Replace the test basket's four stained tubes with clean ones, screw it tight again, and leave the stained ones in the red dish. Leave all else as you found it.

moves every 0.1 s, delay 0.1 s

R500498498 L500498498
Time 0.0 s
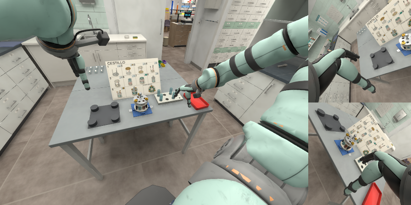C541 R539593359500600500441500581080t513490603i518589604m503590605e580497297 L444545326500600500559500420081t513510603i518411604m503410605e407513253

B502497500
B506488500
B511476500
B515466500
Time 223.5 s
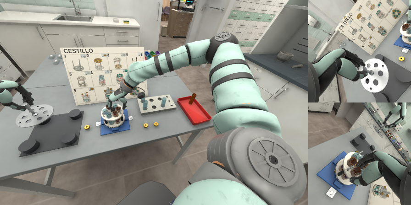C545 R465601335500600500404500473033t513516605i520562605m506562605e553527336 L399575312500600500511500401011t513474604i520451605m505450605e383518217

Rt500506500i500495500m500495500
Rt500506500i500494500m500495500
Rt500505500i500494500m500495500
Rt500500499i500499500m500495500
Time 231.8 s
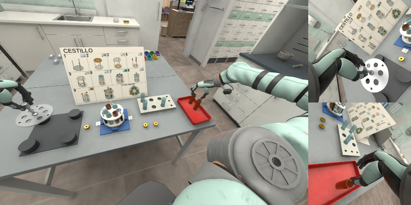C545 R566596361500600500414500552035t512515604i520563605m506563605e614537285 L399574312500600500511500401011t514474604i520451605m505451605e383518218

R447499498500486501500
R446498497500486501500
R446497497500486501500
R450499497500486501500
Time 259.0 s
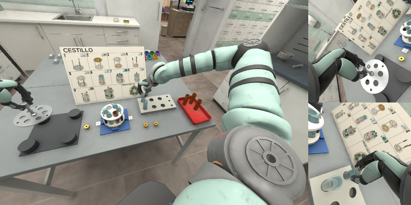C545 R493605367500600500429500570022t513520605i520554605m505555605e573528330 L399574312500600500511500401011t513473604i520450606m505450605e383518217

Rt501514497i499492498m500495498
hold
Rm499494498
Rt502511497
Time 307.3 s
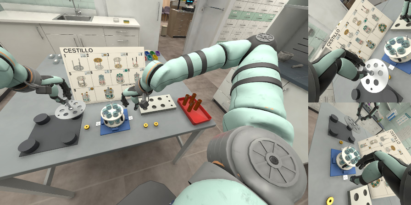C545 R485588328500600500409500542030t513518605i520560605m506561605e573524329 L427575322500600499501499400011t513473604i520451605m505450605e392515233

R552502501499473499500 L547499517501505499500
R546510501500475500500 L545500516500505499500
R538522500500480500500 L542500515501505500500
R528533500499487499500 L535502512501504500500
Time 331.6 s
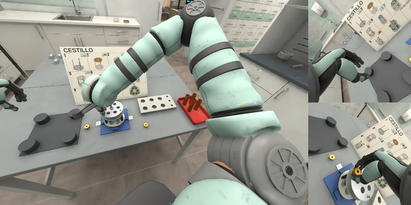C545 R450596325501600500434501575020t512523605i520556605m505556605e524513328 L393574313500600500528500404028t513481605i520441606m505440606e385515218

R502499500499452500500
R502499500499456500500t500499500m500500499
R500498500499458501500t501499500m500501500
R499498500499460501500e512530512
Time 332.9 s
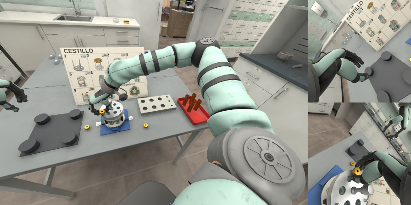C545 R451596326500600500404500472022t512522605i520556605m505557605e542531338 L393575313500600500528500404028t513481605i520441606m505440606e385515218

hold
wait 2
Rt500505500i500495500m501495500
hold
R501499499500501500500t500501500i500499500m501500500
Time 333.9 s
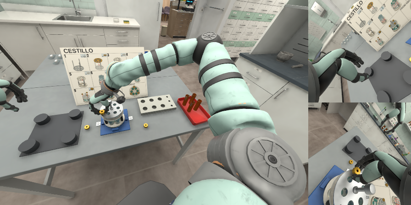C545 R451596326501600500400500491016t512525604i520554605m505554604e542528337 L393575313500600500528500404028t513481605i520441606m505440606e385515218

R500497497500541500500
R499497499500543500500t503508498
R500498499500547500500
R500498498501550500500e460484485
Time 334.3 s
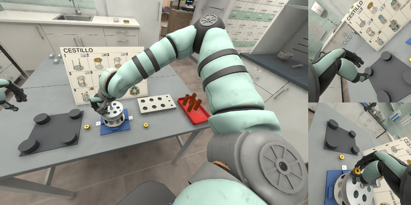C545 R451596325500600499415501552015t511526604i520554605m505554604e536518333 L393574313500600500528500404028t513481605i520441606m505440606e385515218

R499498498501551500500
R499498498501551499500
R500498498501551499500e449480465
R500498499501546499500
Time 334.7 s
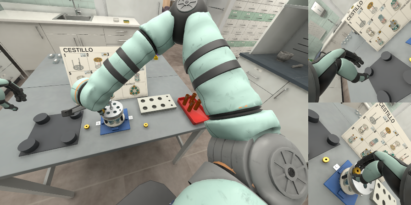C545 R451596325499600499475501597015t512526604i520554605m505554604e518511325 L393574313500600500528500404028t513481605i520441606m505440606e385515218

R500497499501528499500
hold
R501498499t502509498i499494498m500496499
hold
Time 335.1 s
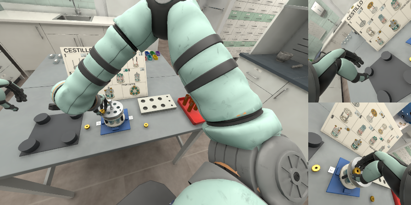C545 R451596326500600500509500600015t512526604i520553605m505554604e507506316 L393574313501600500528500404028t513481605i520441606m505440606e385515219

Rt502507498i500496499m500497499
R501498499500499500500t501502500i500499500m500499500
R501498499500494500500t500499500i500501500m500501500
R501498499500476500500t500499500i500502500m500502500
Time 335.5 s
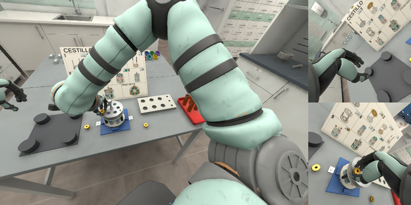C545 R451596325500600500507500600016t511525604i520554605m505554605e506506316 L393574313500600500528500404028t513481605i520441606m505440606e385515218

R501499499500458500500t500499500
R502499500500451500500
R503499500499450500500e546520529
R502499500499449501500m500500499
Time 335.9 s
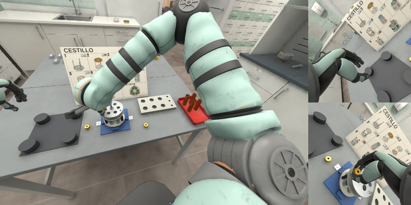C545 R450596325501600500448500585019t511524604i520555605m505556605e519511326 L393574313500600500528500404028t513481605i520441606m505440606e385515218

R502499500499450501500
R502499501500454501500m500499500e530511510
R501499500500457500500
R501498500499459500500e512512506
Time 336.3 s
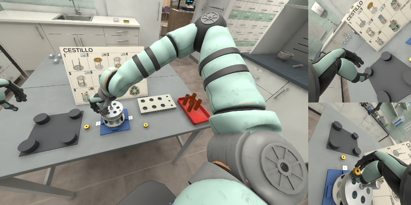C545 R451596325501600501404501529019t511524604i520556605m505556604e536517333 L393574313500600500528500404028t513481605i520441606m505440606e385515218

R500498500499461501500e513532513
R500499500499464501500e511545515
R501499500499478501500t500500499i500501500
R501498499499492501500
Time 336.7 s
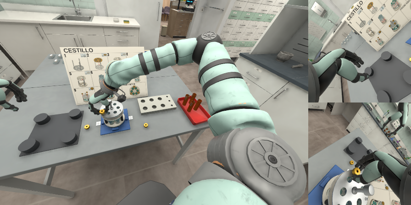C545 R451596326501600501403501475019t511523604i520556605m505555605e542528337 L393574313500600500528500404028t513481605i520441606m505440606e385515218

hold
R500498498
Rt501501501i500497500m500498501
Rt501503501i500495500m500496501
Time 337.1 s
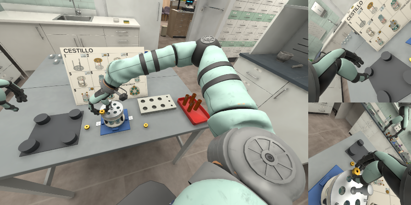C545 R451596326500600500404500472020t512523604i520556605m505555605e542531338 L393574313500600500528500404028t513481605i520441606m505440606e385515219

hold
R500499499500501500500t501501500i500499500m500499499
R501500499500504500500t501505498i499498499m500498498
R501500499500518500500t501510497i499496499m500496498
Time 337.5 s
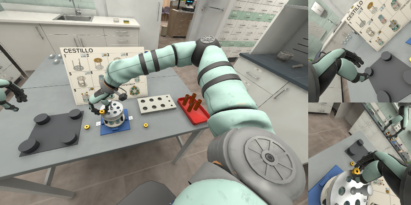C545 R450596326500600500404500473017t512524605i520554606m505553605e542531338 L393574313500600500528500404028t513481605i520441606m505440606e385515218

R501499499500533500500t501511497i499496498e491466489
R501498498500539500500i499494498m500495498
R500498497500541500500
R500498498500543500500t503509498
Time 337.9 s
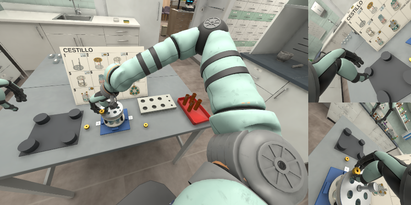C545 R451596326501600499402501521015t511526604i520554605m505553605e540520334 L393574313500600500528500404028t513481605i520441606m505440606e385515218

R500498498500547500500
R499498498501550500500e459485485
R499498498501551500500
R499498497501551499500e450481472
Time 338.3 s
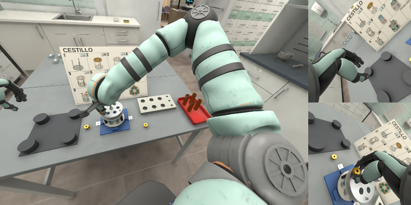C545 R451596325500600499441501581015t511525604i520553605m505552605e528514330 L393574313500600500528500404028t513481605i520441606m505440606e385515218

R499498498501551499500
R499498498501546499500e455484464
R500498498501527499500
Rt504510497m500496499
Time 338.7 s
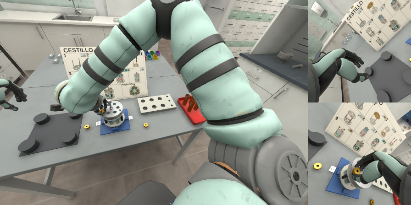C545 R451596326499600499506501600015t511526604i520553605m505553605e508507317 L393574313500600500528500404028t513481605i520441606m505440606e385515219

hold
hold
Rt504509498
Rt502504499i499497499m500498499
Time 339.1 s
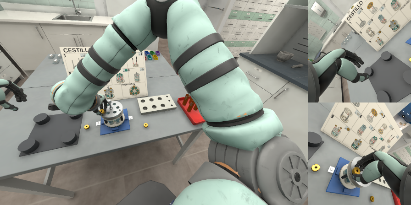C545 R451596325500600500509500600015t511526604i520554605m505553605e506506315 L393574313500600500528500404028t513481605i520441606m505440606e385515218

R500498499500495500500t499500500i500501500m500501500
R500498499500477500500t500499500
R501498499500459500500t500498500i500501500m500501500
R502499499500452500500i500501500m500501500
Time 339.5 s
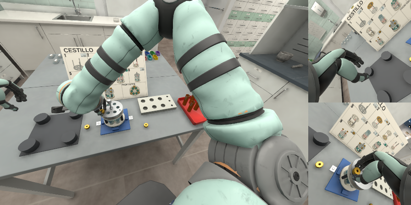C545 R450596325500600500485500599018t510524604i520555605m505555606e510506318 L393574313501600500528500404028t513481605i520441606m505440606e385515219

R503499500500450501500t500499500
R502499500499449501500
R502499500499450500500e540518518
R502499500500453500500t501500500m500501500
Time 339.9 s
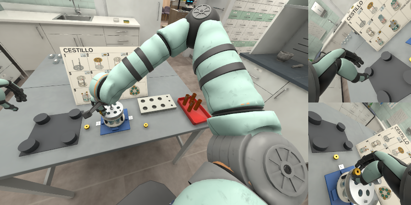C545 R450596325501600500421501561020t511523604i520556605m505555606e529514330 L393574313500600500528500404028t513481605i520441606m505440606e385515218

R501499499499457500500
R501499500499460501500
R500499501499462501500t501499500e514527512
R499498500499464501500e512545516 Le500501501
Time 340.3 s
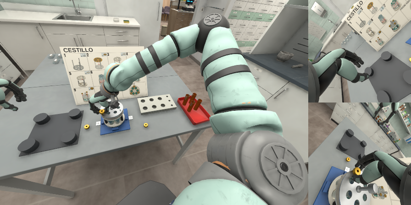C545 R451596326501600501400501501021t512523604i520556605m505556606e539518333 L393574313500600500528500404028t513481605i520441606m505440606e385515218

R501498500499475501500
R501499499499490501500
hold
hold
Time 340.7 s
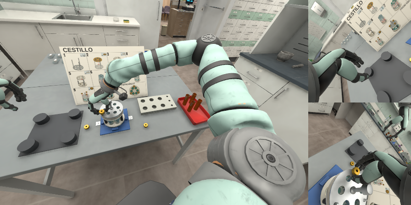C545 R451595325500600500404500472022t512522604i520556605m505556606e542530337 L393574312500600500528500404028t513481605i520441606m505440606e385515218

hold
hold
R501499500t501504500i500495500m501495500
hold
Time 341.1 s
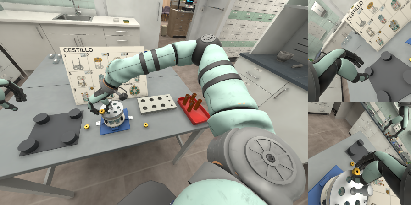C545 R451595325500600500404500472021t512522604i520556605m505556606e542530337 L393574313500600500528500404028t513481605i520441606m505440606e385515218

R501499499500501500500t500504500
R501499499500504500500t500502499i499498499m500499499
R501499499500517500500t501506498i499497499m499497498
R501499498500531499500t501510497i499495498m499495497e489467489
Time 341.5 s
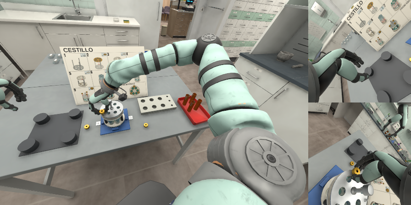C545 R451596326500600500402500479016t512524604i520553605m506553606e542529337 L393574313500600500528500404028t513481605i520441606m505440606e385515218

R501498498500538499500
R501498498500541500500
R500498498501543501500t502509498i499495499
R500498499501546501500e471490491
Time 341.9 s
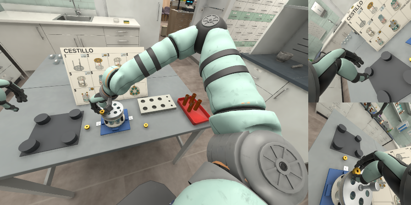C545 R451596326501600499407501536015t512525604i520553605m505553605e538518334 L393574313500600500528500404028t513481605i520441606m505440606e385515219

R500498498500549500500
R499498498500551500500
R499498498501551499500e450482472
R500498498501551499500
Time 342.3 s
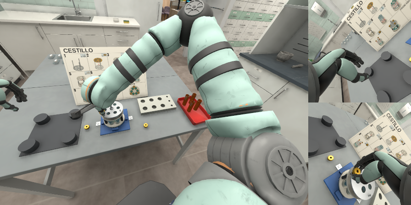C545 R450596325499600499455501589015t511525604i520552605m505553605e523512328 L393574313500600500528500404028t513481605i520441606m505440606e385515218

R500498498501548499500e454485464
R500498498501530499500
hold
hold
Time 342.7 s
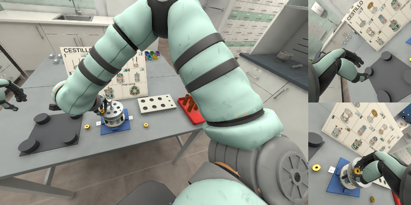C545 R451596326499600500509500600015t511525604i520553605m505553605e507506315 L393574313501600500528500404028t513481605i520441606m505440606e385515219

hold
Rt503507498i499496499m500496499
R500498499500495500500t501502500i500499500m500499500
R500498499500477500500t500499500i500501500m500501500
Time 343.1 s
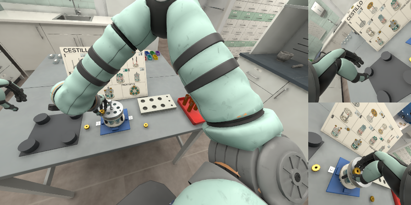C545 R450596325500600500508500600015t511525604i520553606m505554605e506506315 L393574313500600500528500404028t513481605i520441606m505440606e385515218

R501498499500459500500t500499500i500501500
R502499499499451500500t500498500i500502500m500502500
R503499500499450500500
R502499501500450501500e545520525
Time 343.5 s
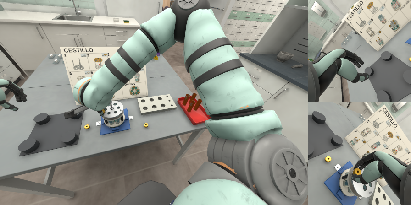C545 R450596325501600499449501586019t511523604i520555606m505556605e519509325 L393574313500600500528500404028t513481605i520441606m505440606e385515218

R502499500500450501500i500502500
R502499499500453500500
R501499500499457500500
R500499500499460500500t501500500
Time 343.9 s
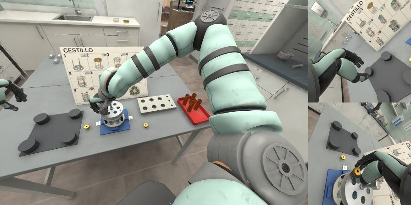C545 R451596325501600500405501530021t511522604i520557606m505556606e535516332 L393574313500600500528500404028t513481605i520441606m505440606e385515218

R499498500500462501500e513527512
R500498500499464501500t501499500e514545518
R502499500498475501500
R501499500
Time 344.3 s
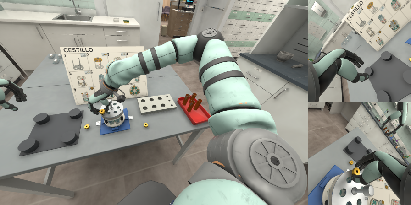C545 R451595325501600501403501476022t512522604i520557606m505556606e541525336 L393574312500600500528500404028t513481605i520441606m505440606e385515218

hold
hold
R500499497500500500500
hold
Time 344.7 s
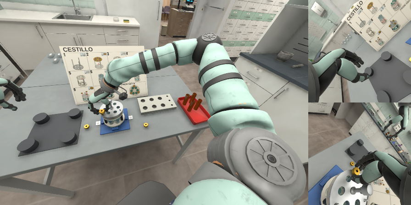C545 R451595325500600500404500472022t512522604i520557606m505556606e542529337 L394573312500600500528500404028t513481605i520441606m505440606e385515218

R501499500t500504501i500494500m500495500
Rt500505501
Rt500505500
R501499498500501500500t501504499i499497499m500499499
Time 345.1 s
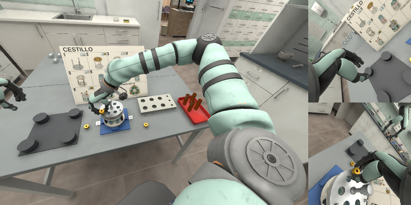C545 R451595325500600500404500472017t512524605i521554606m505553606e542529337 L394574312500600500528500404028t513481605i520441606m505440606e385515218

R501499498500507500500t501508497i499495498m500497498
R500499499500522500500t501505498i499497499m500499499
R501499498500534499500t501507498i499496499m500498499e487464487
R502498497500539499500t502508498m500498499
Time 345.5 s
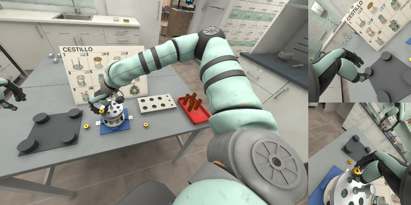C545 R451596325500600500400500495016t512524604i521553606m505553605e541524335 L394574312500600500528500404028t513481605i520441606m505440606e385515218

R500498498500541500500t502509498i499495498m500497499e486490495
R500498499501544501500i499494498m500495498
R500498499501548501500t502509497
R499498498500550500500e459485484
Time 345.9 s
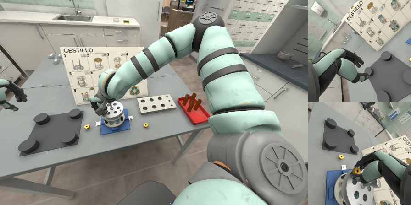C545 R451596325500600499417501556015t512525604i520553605m505553605e535517333 L393574313500600500528500404028t513481605i520441606m505440606e385515218

R499498498500551500500
R500498498501551499500
R500498499501551499500
R500498498501543499500
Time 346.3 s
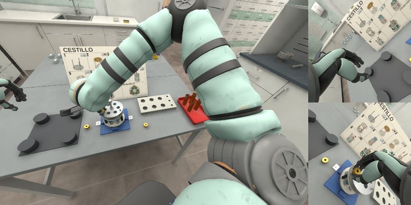C545 R451596325499600499479501598015t511525604i520552605m505553605e517510324 L393574313500600500528500404028t513481605i520441606m505440606e385515218

R500497498501523499500
R501497498500507499500t504510498
hold
R501498498
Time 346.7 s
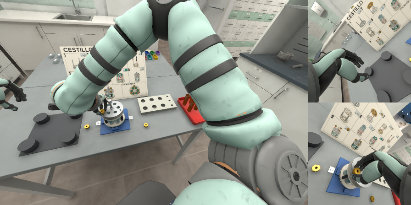C545 R451596325500600500509500600015t511525604i520552605m505553605e507507316 L393574313500600500528500404028t513481605i520441606m505440606e385515218

Rt502506499i499497499m500497499
R500498499500499500500t500501500i500499500m500499500
R500498499500490500500t499499500i500501500m500501500
R501498499500471500500t500498500i500501500m500501500
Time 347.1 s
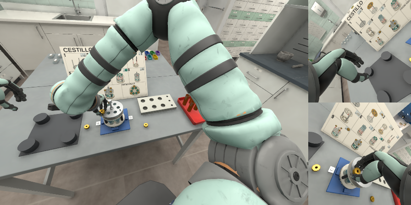C545 R451596325500600500506500600016t511525604i521553606m505554605e507507316 L393574313500600500528500404028t513481605i520441606m505440606e385515218

R502499499500456500500t500498500i500502500m500502500
R502499500500451500500
R502499500499450500500m500501499e547519528
R503499500499449500500i500501500
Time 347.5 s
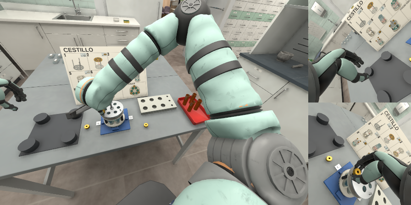C545 R450596325501600500445500583020t511523604i521555606m505556605e521512327 L393574313500600500528500404028t513481605i520441606m505440606e385515218

R502499500500450501500
R502500500499454501500i500501500
R501499500499457500500t501500500
R500498500499459501500t501499500e511514506
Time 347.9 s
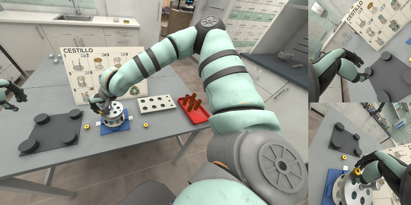C545 R451596325502600500403501525021t511523604i521556606m505557605e537519334 L393574313500600500528500404028t513481605i520441606m505440606e385515218

R499498501499461501500e512535513
R500498500499467501500i499500500
R501498500499482501500
hold
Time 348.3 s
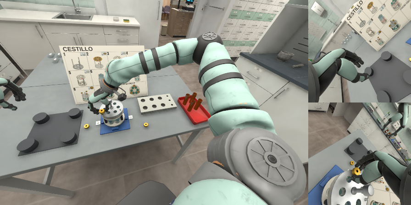C545 R451595325500600500404500474022t512522604i520556606m505557605e542528337 L394573312500600500528500404028t513481605i520441606m505440606e385515218

R501499497
hold
Rt501505500i500495500m501497501
Rm501496501
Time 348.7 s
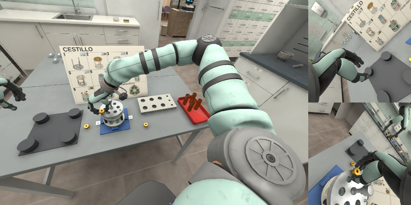C545 R451595325500600500404500472022t512522604i520556606m505557605e543530337 L394573312500600500528500404028t513481605i520441606m505440606e385515218

Rt500505500m500496500
Rt500503499i500497499m500500499
R501499499500507500500t501507498i499495498m500498498
R501499499500523500500t501511497i499494498m500496498
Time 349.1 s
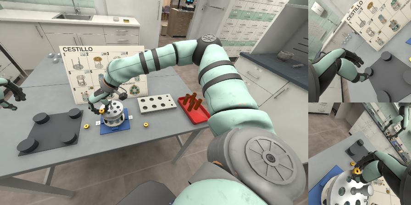C545 R451595325500600500403500474017t512524605i520554606m506554605e543530337 L394573312500600500528500404028t513481605i520441606m505440606e385515218

R501499498500536500500
R501499498500541500500t502511497i499493498
R500498498500543500500
R500498499500546500500m499495499
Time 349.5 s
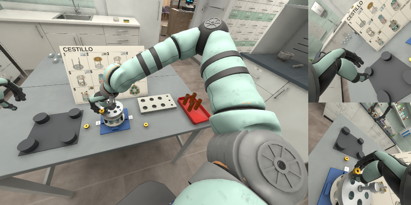C545 R451595325501600499404501527015t511526604i520553605m506554605e540520334 L394573312500600500528500404028t513481605i520441606m505440606e385515218

R500498499500549500500e466485489
R499498499501551500500
R499498498501551500500
R500498498501551499500
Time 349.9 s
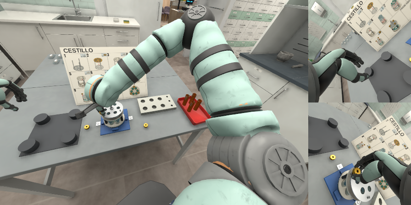C545 R450596325499600499447501585015t511525604i520552605m505553605e526515330 L393574313500600500528500404028t513481605i520441606m505440606e385515218

R500499499500551499500e449481463
R500498498501539499500
R501497498501519499500
hold
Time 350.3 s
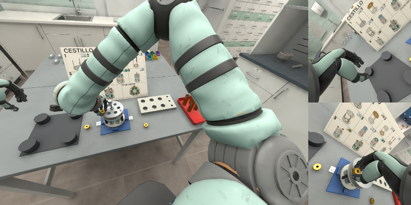C545 R451596326500600500507500600014t511526604i520552605m505554605e508507317 L393574313501600500528500404028t513481605i520441606m505440606e385515219

hold
hold
hold
hold
hold
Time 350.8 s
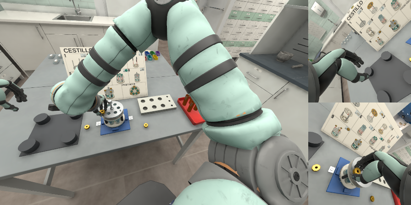C545 R451596325500600500509500600014t512526604i520552605m505554605e506507316 L393574313500600500528500404028t513481605i520441606m505440606e385515218

hold
Rt502505499i499497499m500498499
R502498498500495500500t499500500i500499500m500499500
R502498499500477500500t500499500i500501500m500501500
R502498499500459500500t500498500i500501500m500501500
R502498499500451501500t500498500i500502500m500502500
